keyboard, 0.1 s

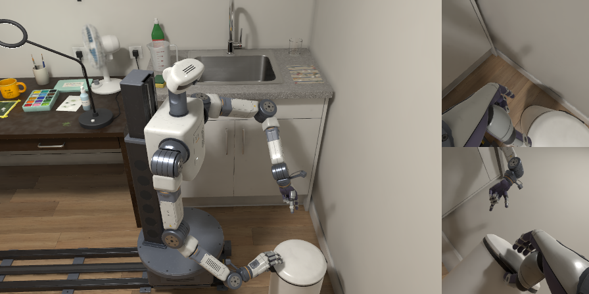R 229 1399 1046, 76 57 30, 47 -81 35, 52, tips 15 13 124, 21 80 125, 4 81 126, -12 81 122, -28 83 109. L 350 1283 1272, 14 78 -62, -39 -53 -75, 61, tips 15 5 124, 15 -98 125, 6 -43 74, -10 -40 66, -21 -39 60. Base. Camera 1766, 0 58 81, 100 1 0

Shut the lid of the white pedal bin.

R> a13 r4 s3 z7 thumb 0 -4 -1 index 0 5 0 middle 0 3 0 ring 0 3 0 little 1 2 0 L> x1
